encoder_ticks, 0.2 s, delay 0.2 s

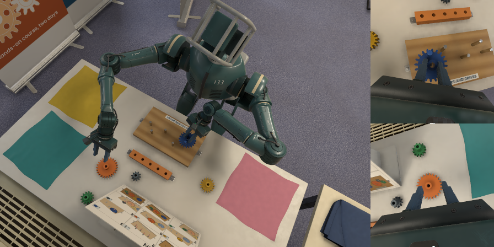R joints 96 41 -92 82 -107 68 44, 648 -236 903, 54 1 -84, 0 -100 -1, 47. L joints 104 35 -93 140 -112 81 86, 357 53 895, 50 -21 -84, -38 -92 0, 24. Torso joints 258. Base. Camera 763 208 1955, -39 -17 -90, -51 86 6
3145,2515,1004,2976,826,2827,2551,47,3228,2447,989,3644,775,2970,3029,24,258,0,0,2048

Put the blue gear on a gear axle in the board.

3145,2516,1004,2977,826,2827,2551,47,3223,2448,984,3643,766,2968,3028,1,258,0,0,2048
